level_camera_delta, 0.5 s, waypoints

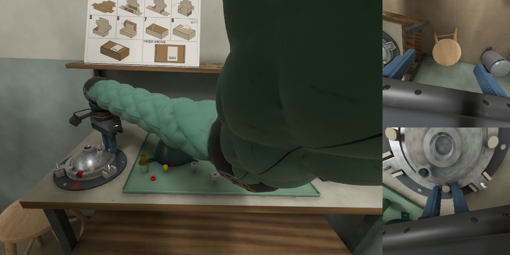R -279 359 536, -1 100 0, -82 -1 57, 21. L -659 105 322, 0 100 0, -100 0 1, 110. Base. Camera 401, 1 44 90, 100 -3 0

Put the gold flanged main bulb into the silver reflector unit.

R543458476499478499499 L500500500500500500500 B500501500
